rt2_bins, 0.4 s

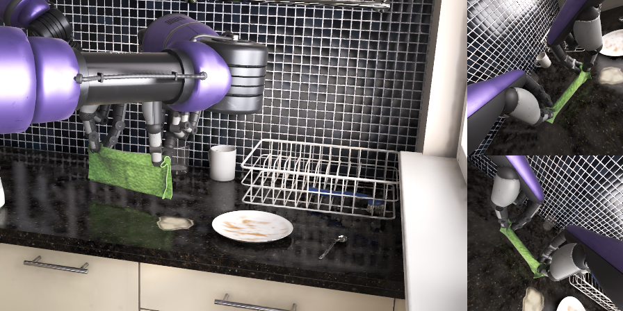R 685 294 149, -9 -4 -100, 66 74 -9, 0, tips 26 69 218, 41 94 219, 11 94 219, -17 76 97, -39 73 89. L 591 469 148, -10 -5 -99, -98 -17 11, 1, tips 27 -67 218, 42 -94 220, 11 -95 219, -18 -75 98, -39 -73 89. Camera -12 -1170 614, 52 81 -27, 85 -53 4

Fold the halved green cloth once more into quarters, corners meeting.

0 134 131 118 126 133 128 255 128 128 128 128 128 128 128 128 128 128 128 128 128 128 128 134 132 118 126 131 128 255 128 128 128 128 128 128 128 128 128 128 128 128 128 128 128
